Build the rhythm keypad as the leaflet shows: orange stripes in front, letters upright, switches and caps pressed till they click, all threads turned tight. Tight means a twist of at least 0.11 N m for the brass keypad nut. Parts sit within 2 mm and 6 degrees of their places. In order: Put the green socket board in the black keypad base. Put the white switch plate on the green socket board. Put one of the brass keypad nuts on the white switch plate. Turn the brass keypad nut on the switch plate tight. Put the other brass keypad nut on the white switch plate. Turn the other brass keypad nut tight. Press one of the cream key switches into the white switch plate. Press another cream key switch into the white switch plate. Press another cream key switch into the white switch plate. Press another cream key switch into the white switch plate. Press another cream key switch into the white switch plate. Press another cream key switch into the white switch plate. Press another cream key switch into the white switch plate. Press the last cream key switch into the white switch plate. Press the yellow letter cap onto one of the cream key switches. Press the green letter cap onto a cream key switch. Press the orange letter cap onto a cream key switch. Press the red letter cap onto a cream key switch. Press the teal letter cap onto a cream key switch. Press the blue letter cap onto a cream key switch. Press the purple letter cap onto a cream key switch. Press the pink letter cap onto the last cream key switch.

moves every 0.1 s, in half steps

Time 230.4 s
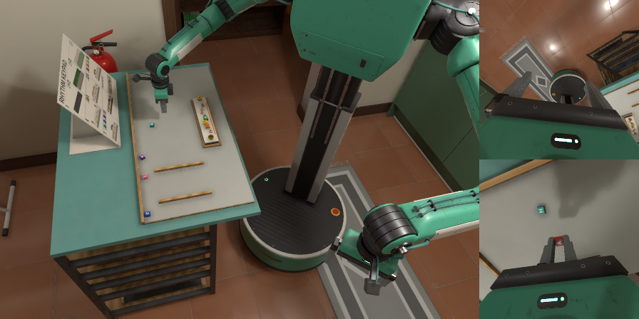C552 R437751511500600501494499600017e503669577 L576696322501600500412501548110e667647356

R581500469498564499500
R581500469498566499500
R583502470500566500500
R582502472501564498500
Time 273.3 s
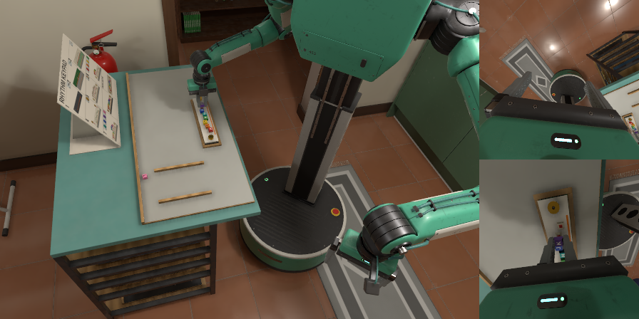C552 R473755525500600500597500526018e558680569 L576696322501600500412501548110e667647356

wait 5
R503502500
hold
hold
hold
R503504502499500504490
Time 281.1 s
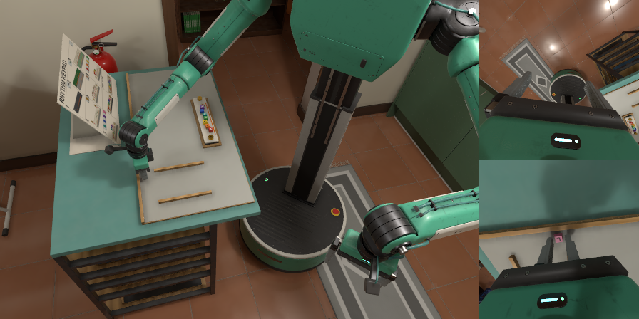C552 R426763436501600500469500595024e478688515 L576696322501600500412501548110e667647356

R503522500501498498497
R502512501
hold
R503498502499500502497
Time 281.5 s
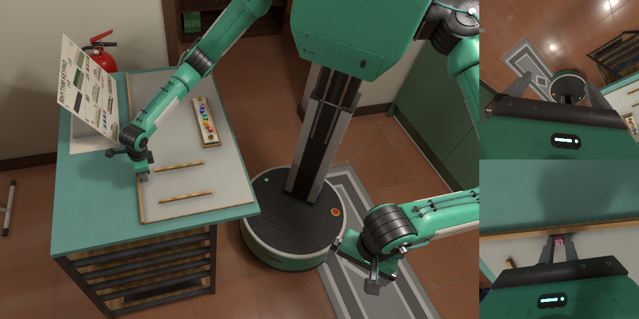C552 R426766436501600501468500595018e478688513 L576696322501600500412501548110e667647356

hold
R503500502500500500497
hold
hold
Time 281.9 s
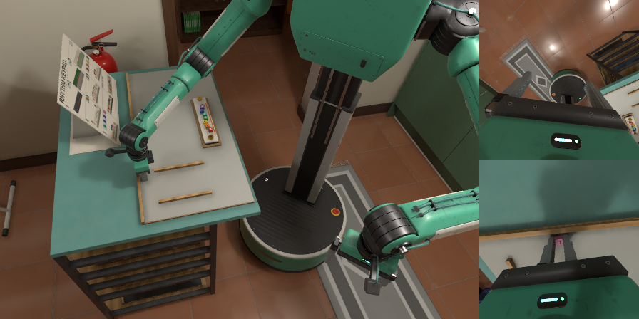C552 R426766436501600501468500595017e478688513 L576696322501600500412501548110e667647356

R504498501
R504488501
R507476500
R531476499
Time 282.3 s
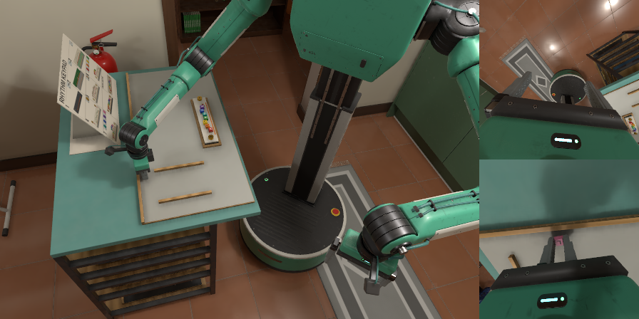C552 R427762435501600500468500595017e478688514 L576696322501600500412501548110e667647356

R556486495
R559502495
R548514494
R530522497
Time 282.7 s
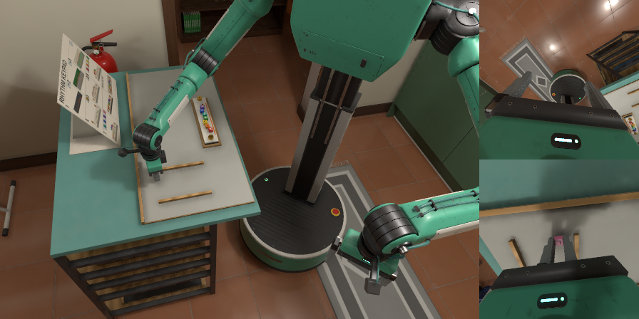C552 R437763434501600501468500595017e482690517 L576695322501600500412501548110e667647356

R510520500500500500509
R502512501
hold
hold
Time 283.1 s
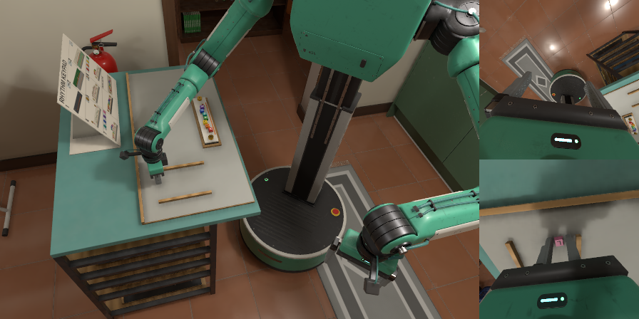C552 R438766434501600501468500595026e483691516 L576696322501600500412501548110e667647356

R503496502
R503484502500498500500
R503472502500490500500
R503478502500460500500
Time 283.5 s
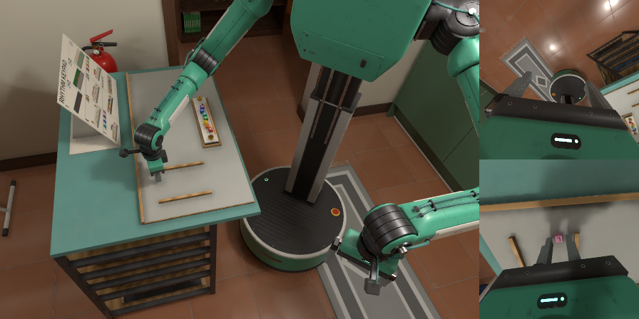C552 R438762434501600501461500592026e482690517 L576696322501600500412501548110e667647356

R503490500500426500500
R502494501499412502500
R502494501499406502500
R503496502500406500500
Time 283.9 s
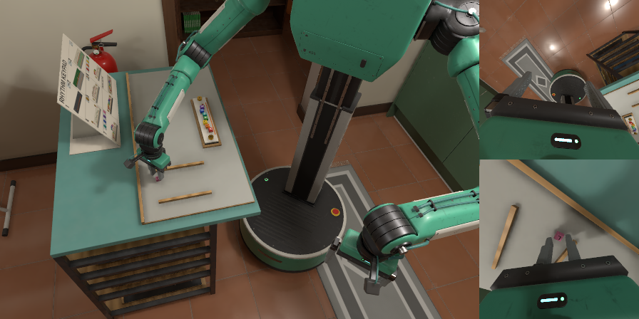C552 R438761434500600500416500554026e474684520 L576696322501600500412501548110e667647356

R502496501500406500500
R503494500500408500500
R503494502500414500500
R503496502500436500500
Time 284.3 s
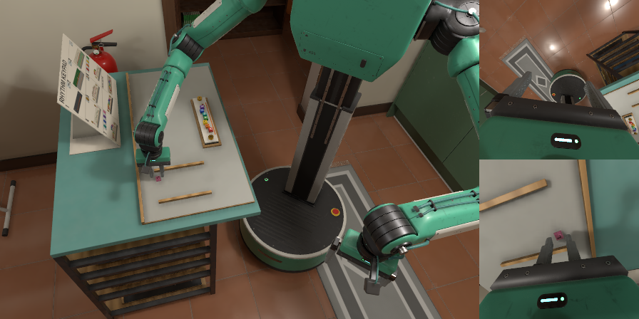C552 R438759434500600500402500481026e467678521 L576696322501600500412501548110e667647356

R503498502500460500500
R503498500500480500500
hold
hold
hold
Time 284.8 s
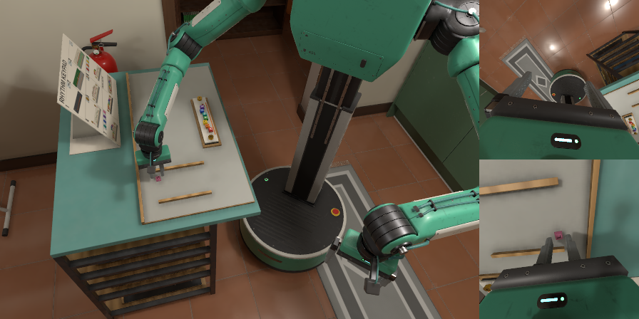C552 R438759433500600500405500468026e465676521 L576696322501600500412501548110e667647356

hold
R503500502
hold
R503500502
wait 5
R503514502
R504526501
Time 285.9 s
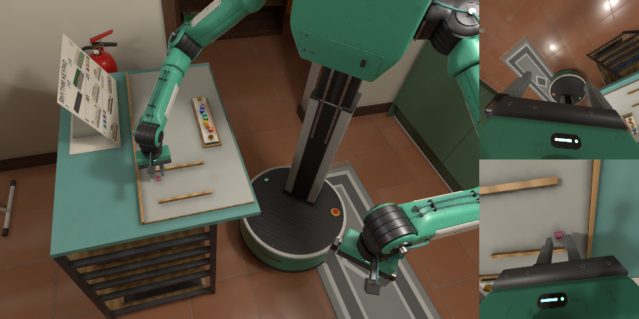C552 R438761434500600500405500468026e466677521 L576696322501600500412501548110e667647356

R504528501499498502500
R502524501499498502497
R503514502
R503504502500500500497
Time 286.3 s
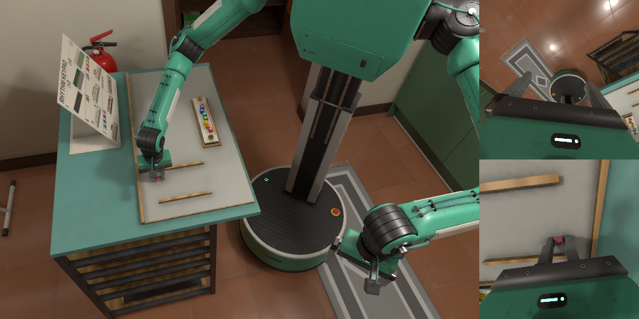C552 R438766433500600500405500467023e467678519 L576696322501600500412501548110e667647356

hold
R504500501500500500497
hold
R503500502500500500497
hold
